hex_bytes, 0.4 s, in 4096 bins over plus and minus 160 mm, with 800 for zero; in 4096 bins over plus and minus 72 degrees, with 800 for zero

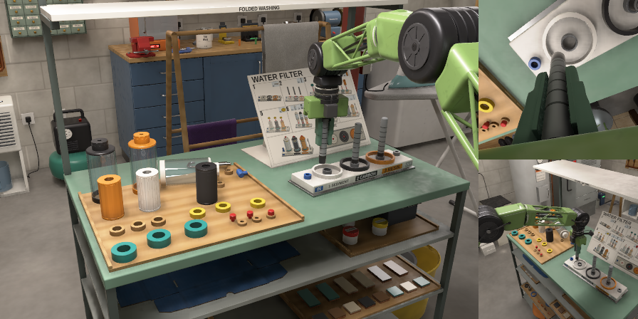R 234 471 1262, 0 100 -1, 98 0 22, 19. Base. Camera 592, 0 38 93, 100 0 0

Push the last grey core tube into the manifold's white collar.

8558CC8DC80380F812FFF800800800
